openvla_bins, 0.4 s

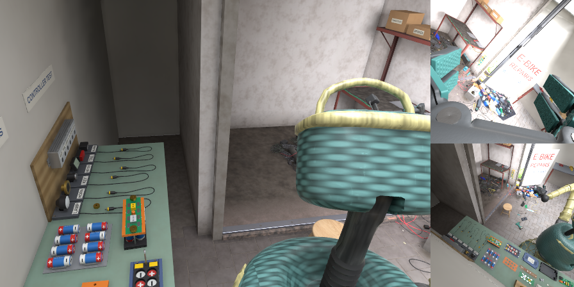R 546 -87 913, 71 -27 65, 67 -3 -74, 112. Base. Camera 896, 4 -86 -50

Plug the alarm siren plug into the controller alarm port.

128 128 128 128 128 128 255 225 127 125
